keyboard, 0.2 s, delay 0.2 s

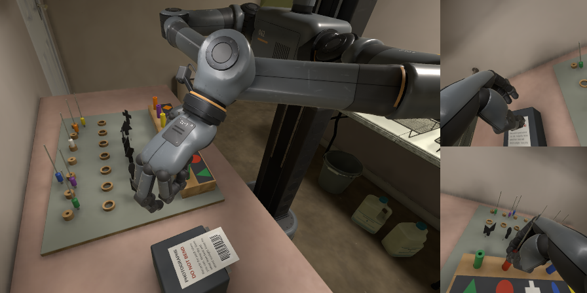R -72 377 492, -8 95 -29, -99 -11 -7, 0, tips 17 39 122, 24 51 124, 6 58 124, -14 43 56. L -60 291 252, 0 100 0, 65 1 76, 35, tips 17 -21 124, 26 -73 125, 6 -72 125, -13 -40 66. Base. Camera 1315, 6 60 79, 100 -10 0

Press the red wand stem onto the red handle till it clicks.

R> r12 s1 thumb 1 1 -1 index 0 -1 -1 middle 0 2 2
